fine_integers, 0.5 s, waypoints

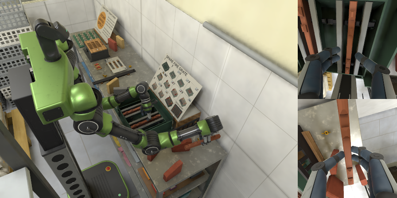R 670 -370 154, 4 -9 -99, -16 -98 9, 12, tips 0 -14 144, 12 15 146, -12 16 146. L 475 -3 106, 0 9 -100, -2 -100 -9, 36, tips 0 28 145, 12 -25 146, -12 -26 146. Base. Camera 26 -853 1247, 34 62 -71, 88 -48 1
66963,-37016,15445,30408,-2445,685,1222,0,-1382,14431,1151,1546,14629,-1152,1554,14625,47517,-302,10552,-30496,298,-24,3613,0,2769,14502,1152,-2535,14593,-1151,-2574,14607,0,0,0

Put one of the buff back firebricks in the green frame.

61186,-24322,22087,30910,-4106,2561,0,0,421,13630,1151,-118,13939,-1152,-144,13927,45714,11642,15283,-30850,5753,-6840,4358,0,3162,14499,1152,-2983,14689,-1152,-3041,14703,-2,-2,-2
